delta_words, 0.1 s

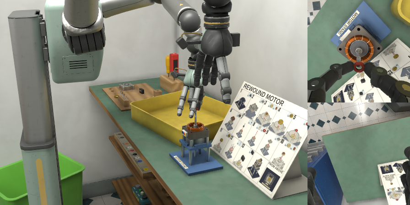R 143 300 974, 0 100 0, -22 0 98, 126, tips 0 -75 145, 23 74 147, 0 74 147, -23 74 147. L 138 506 1409, -1 100 -3, 51 3 86, 13, tips 0 16 145, 23 -86 142, 0 -14 147, -23 -88 141. Base. Camera 1528, -1 32 95, 100 3 0

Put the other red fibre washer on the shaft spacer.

R right 0 L down 3 close 12t500495498i500500500m500509497r500496497 B500500500
